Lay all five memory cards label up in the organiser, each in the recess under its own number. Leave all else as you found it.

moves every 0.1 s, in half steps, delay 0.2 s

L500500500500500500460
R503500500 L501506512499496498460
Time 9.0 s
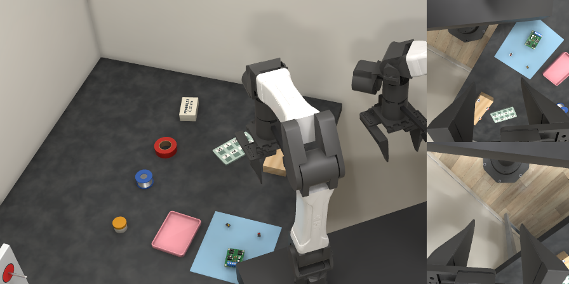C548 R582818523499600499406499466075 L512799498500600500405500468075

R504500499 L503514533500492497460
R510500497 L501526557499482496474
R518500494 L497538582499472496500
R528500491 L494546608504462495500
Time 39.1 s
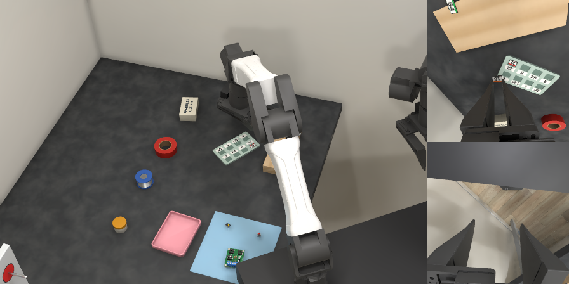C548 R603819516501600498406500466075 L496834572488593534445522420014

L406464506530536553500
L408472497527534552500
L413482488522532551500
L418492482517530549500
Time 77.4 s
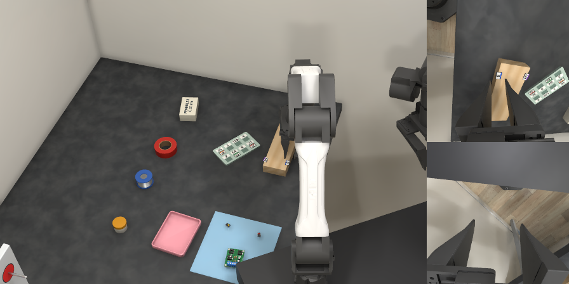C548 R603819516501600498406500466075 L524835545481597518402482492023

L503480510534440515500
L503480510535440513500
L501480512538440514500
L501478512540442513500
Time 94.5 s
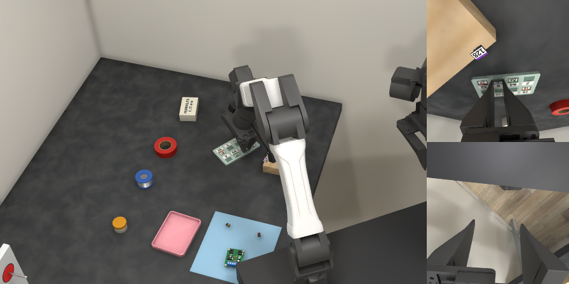C548 R603819516501600498406500466075 L494844561477590537418502443017

L497474510507500502500
L495464514510500503500
L496458515
hold
L496458515
L495462514510500503500
hold
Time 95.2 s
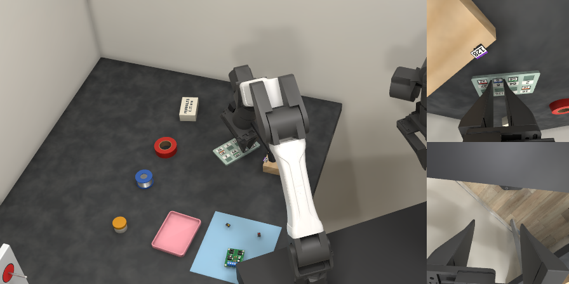C548 R603819516501600498406500466075 L494843561477589538418502443017

hold
L495446516514500502505
L493428520517498502500
L496414521519494498500
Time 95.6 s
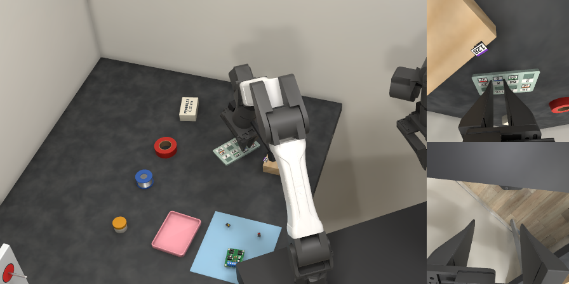C548 R603819516501600498406500466075 L494842562476589538418503443022

L499416516518490494500
L508450501506484485500
L518486484495480476500
L524504472486472468500
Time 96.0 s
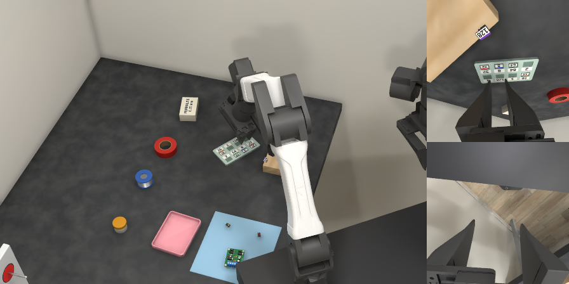C548 R603819516501600498406500466075 L493835563476587543419506442022

L528508464479466463500
L530508460477460460500
L533512457474458459500
L537518452471456459500
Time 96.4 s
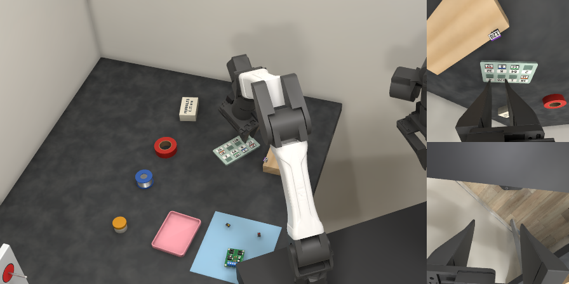C548 R603819516501600498406500466075 L496833561482591537427512433022

L540522450467454460500
L538524451465454461500
L536524455467454463500
L530526460467458467500
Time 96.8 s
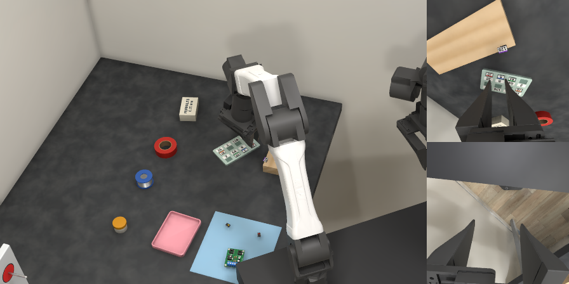C548 R603819516501600498406500466075 L500835556491596525442515420022

L525528463471464472500
L519526473476470478500
L514522482482478483500
L509516488
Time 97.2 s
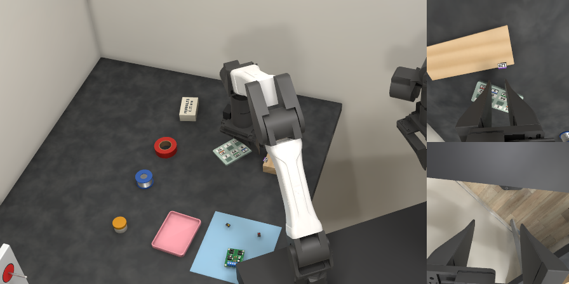C548 R603819516501600498406500466075 L503838551499599512456510411022

L505512496
L501508502496496495500
L500506503499498498500
hold
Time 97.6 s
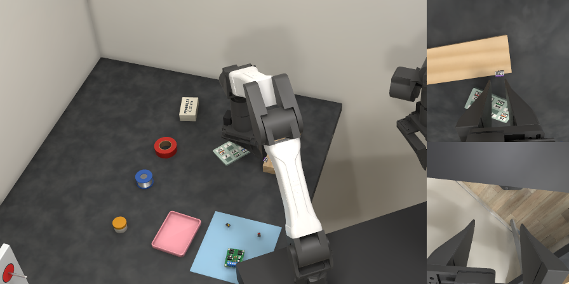C548 R603819516501600498406500466075 L504839550502600508460508409022

L500506503
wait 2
L491522502497500502500
L487536500495500506500
L492542493492500503500
L499542488490500500500
L502536489490500497500
L503530490
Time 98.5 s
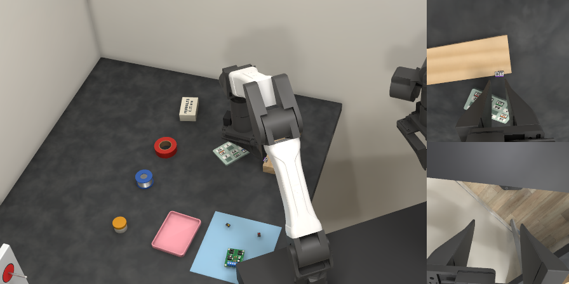C548 R603819516501600498406500466075 L504841550501600507460507409022

hold
L501518494
L499508498497500500500
L497500502500500500500
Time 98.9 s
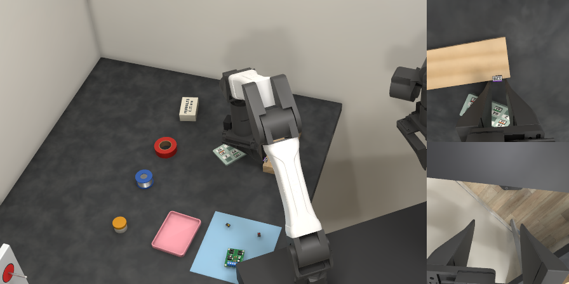C548 R603819516501600498406500466075 L505842549502600505460505409022

hold
L497500502
hold
hold
L506500505502500496500
L515500506503500490500
L516500505503500488500
L514500505503500490500
L510502503502500493500
L507504502501500494500
L504504502500500497500
hold
hold
L504504502500500497494
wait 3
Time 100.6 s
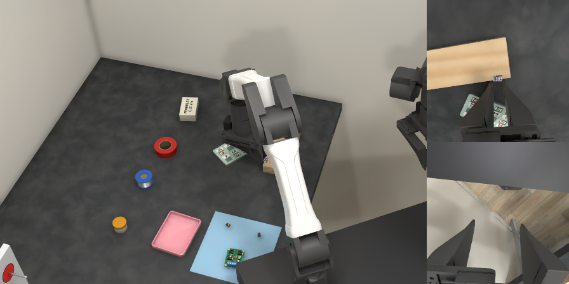C548 R603819516501600498406500466075 L505842549502600505460506409016

L506504501499500496497
hold
hold
hold
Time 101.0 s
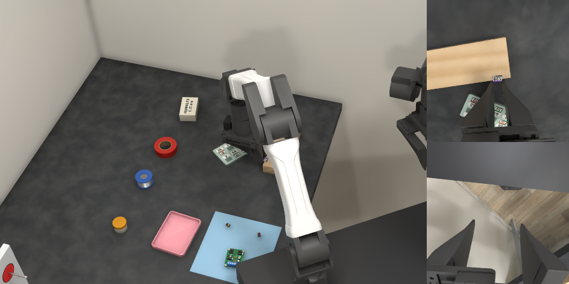C548 R603819516501600498406500466075 L505842549502600505460506409014

L497474512508502501500
L491448522516502508500
L486438531522506513500
L481432537529512518500
L472434546534516525500
L466446551536522528500
L461460555535526533500
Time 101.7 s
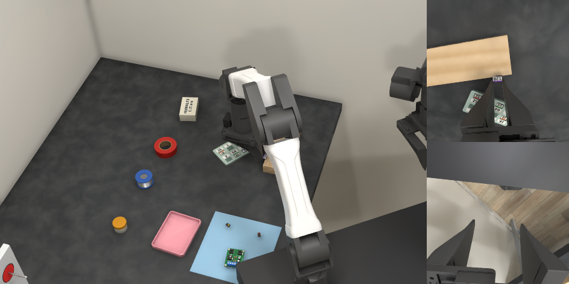C548 R603819516501600498406500466075 L504838551500599511458510410014

L459470559536530538500
L458472560536534541500
L456468564537534545500
L455464567537534545500
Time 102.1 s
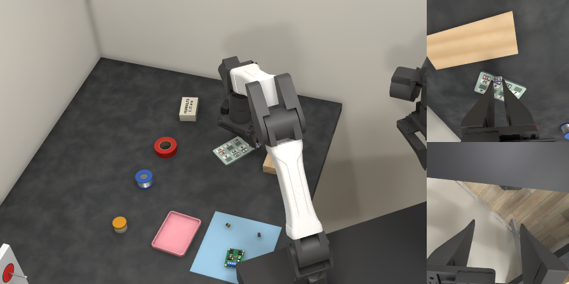C548 R603819516501600498406500466075 L499834557490597524449516415014

L455466567535532546500
L456488558527532545500
L459514549520530543500
L462526539514528542500
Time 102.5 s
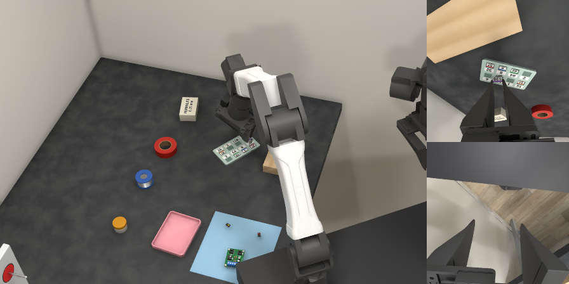C548 R603819516501600498406500466075 L495833564480590538436517425014

L464536532510526540500
L471544522504524535500
L478552514500520530500
L486558505494516522500
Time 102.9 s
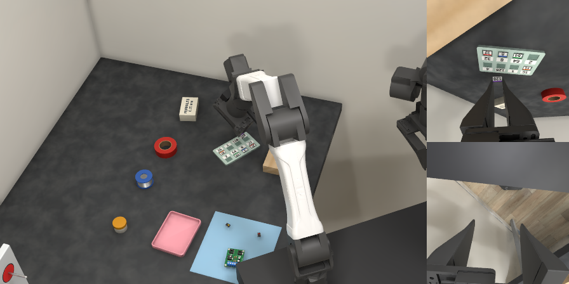C548 R603819516501600498406500466075 L490835568470583547426511434014

L492556496
L497548492
L501536492
L501524494495504504500
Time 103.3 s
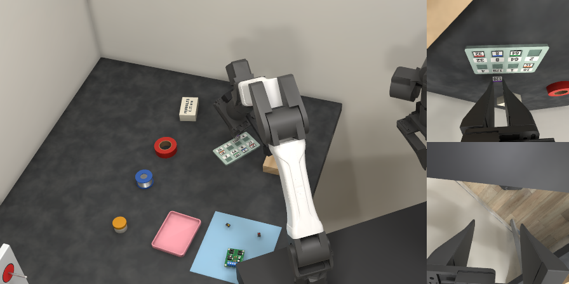C548 R603819516501600498406500466075 L488839570466580549421504439014

L500514497498502501500
hold
L502514499
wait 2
L504506509503504498500
L508498517508506494500
L505500514506504495500
L502502506502502499500
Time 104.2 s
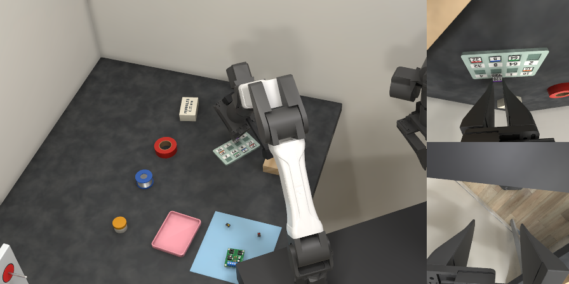C548 R603819516501600498406500466075 L487840570466580550420504440014

L501504502
hold
hold
L494504499498498504500
L490504497498496504500
L493504498498498504500
L497504500498498501500
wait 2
L500518497497500500500
L502530493493500498500
L501534492
L503538490492500499500
L503536490
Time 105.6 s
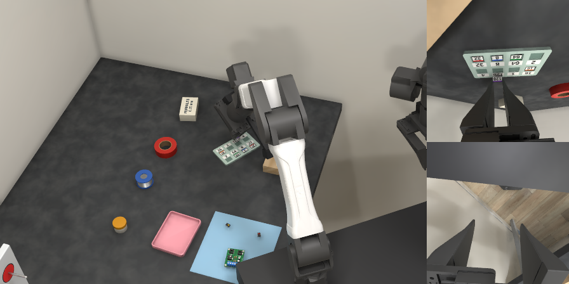C548 R603819516500600498406500466075 L488840570467580550420505440014

L504534492492500499500
L501530492
L501528492
L501528492493500498500
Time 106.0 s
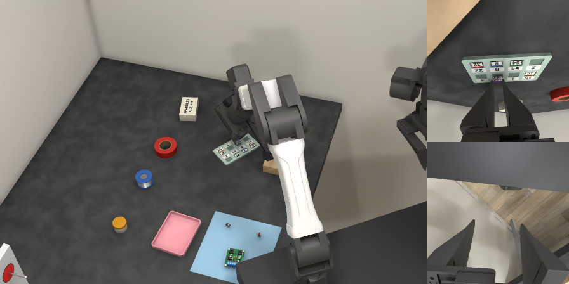C548 R603819516500600498406500466075 L488843569467581549420504440014

hold
L500510497497500500500
L498494504501500502500
L498490504
hold
L498492504
hold
L498492504501500502503
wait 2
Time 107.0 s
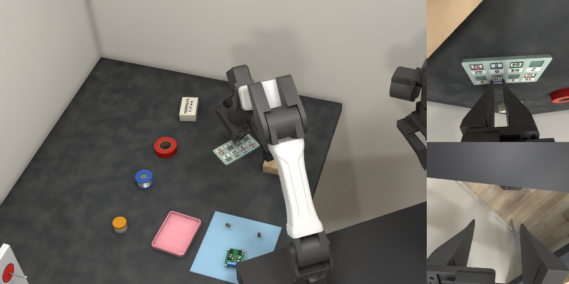C548 R603819516500600498406500466075 L488843569467581549420504440017

L498486507503500500500
L496478508506500501500
L496466511507500502500
L496456515510500503500
L496454515
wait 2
L495458514510500503500
L495460514
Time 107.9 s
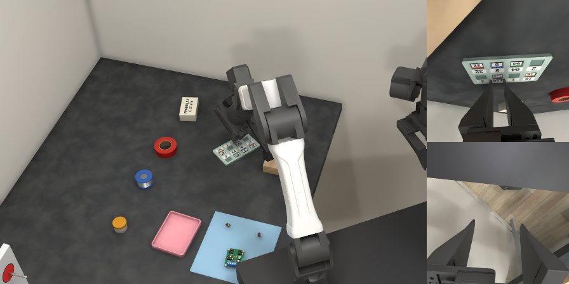C548 R603819516500600498406500466075 L488842570467581549420504440017

L495456514510500503540
L493428518515500504540
L493396520522502506540
L496370511522504506527
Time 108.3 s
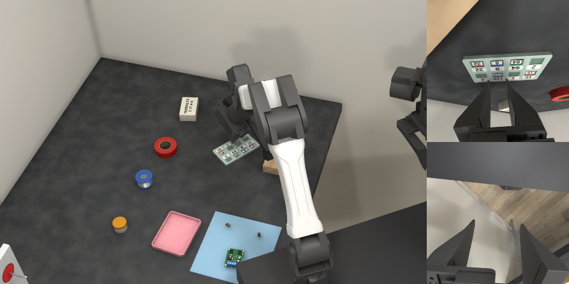C548 R603819516500600498406500466075 L488841570467580550420504440048

L501356494519506505500
L511362464510510503500
L522384433494514499500
L533410397481518495500
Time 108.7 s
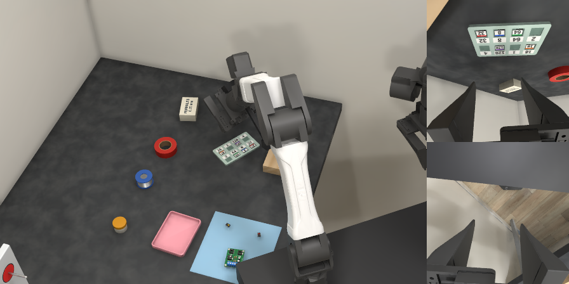C548 R603819516500600498406500466075 L487823573465573559420509441075

L540430371470520493500
L546440349463522491500
L549446340460522490500
L551450333459524489500
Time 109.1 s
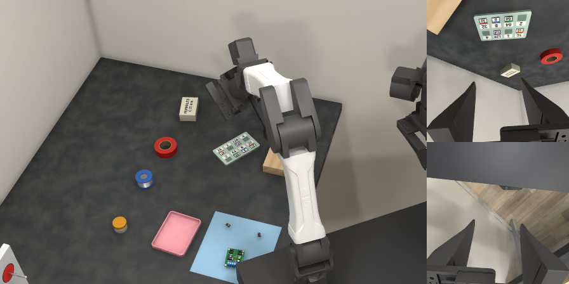C548 R603819516500600498406500466075 L491809562469576557416507446075

L553458329458524487500
L557468324456524485500
L559480320452524483500
L561488318450524480500
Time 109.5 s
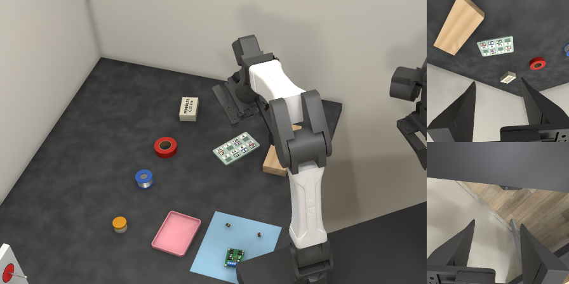C548 R603819516500600498406500466075 L497800543476584549412502453075

L562496320447524480500
L558502325445522477500
L557506334443522475500
L550506351449518476500
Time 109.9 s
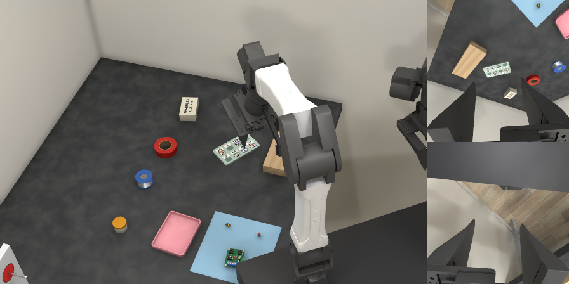C548 R603819516500600498406500466075 L504798523486593534408500461075

L544506373453516478500
L535512403460512480500
L525518431467508483500
L516518455
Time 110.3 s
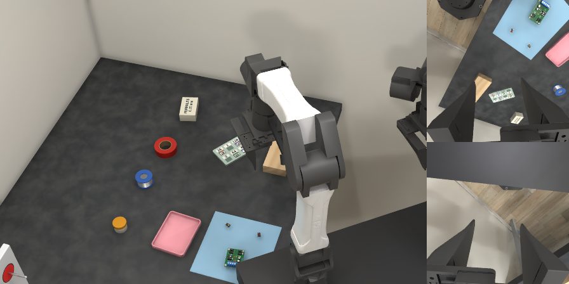C548 R603819516500600498406500466075 L509799506496599514405501468075

L509516473
L504512489491502494500
L502506499497502500500
L500502500
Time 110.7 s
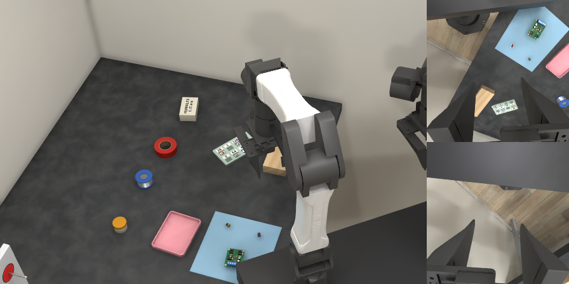C548 R603819516500600498406500466075 L511800502499600507405502469075

hold
hold
hold
hold
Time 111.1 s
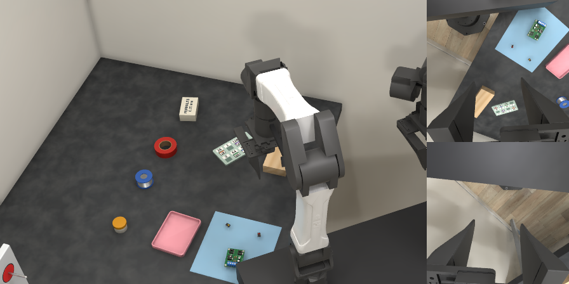C548 R603818516500600498406500466075 L511800503499600507405501469075

hold
hold
hold
hold
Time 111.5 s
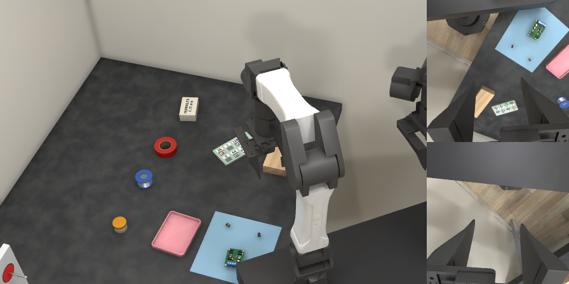C548 R603818516500600498406500466075 L511800503499600507405501469075

done
